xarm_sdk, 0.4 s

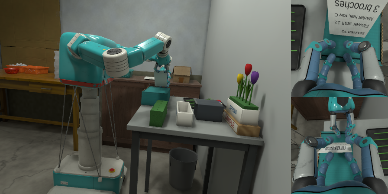R 473 -120 983, 7 76 -65, 63 -53 -56, 37, tips 0 -25 123, 25 0 123, 0 25 123, -27 0 124. L 492 -35 876, -2 -68 -73, -73 -50 47, 28, tips 0 20 123, 19 0 123, 0 -22 123, -21 0 124. Base. Camera 444 -1220 1043, -5 98 -21, 100 7 6
right.set_servo_cartesian([472.7, -120.1, 982.6, -139.1, -30.9, 25.7])
right.set_gripper_position(246)
right.move_thumb(0.0, -24.8, 122.9)
right.move_index(24.7, 0.0, 123.1)
right.move_middle(0.0, 25.1, 123.0)
right.move_ring(-27.1, 0.0, 123.5)
left.set_servo_cartesian([491.5, -34.9, 876.0, 147.2, -29.0, -38.3])
left.set_gripper_position(188)
left.move_thumb(0.0, 19.7, 123.4)
left.move_index(19.2, 0.0, 123.1)
left.move_middle(0.0, -21.6, 123.3)
left.move_ring(-21.3, 0.0, 123.9)
base.move(0.0, 0.0, 0.0)

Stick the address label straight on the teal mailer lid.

right.set_servo_cartesian([490.1, -82.0, 982.3, -138.3, -30.0, 24.9])
right.move_thumb(0.0, -25.2, 122.7)
right.move_index(24.8, 0.0, 123.1)
right.move_middle(0.0, 25.2, 123.0)
right.move_ring(-26.1, 0.0, 122.6)
left.set_servo_cartesian([513.7, 9.8, 871.7, 147.3, -28.6, -38.3])
left.set_gripper_position(274)
left.move_thumb(0.0, 19.5, 122.9)
left.move_index(19.5, 0.0, 123.2)
left.move_middle(0.0, -34.6, 126.1)
left.move_ring(-22.6, 0.0, 123.6)
base.move(0.1, 0.0, 0.0)
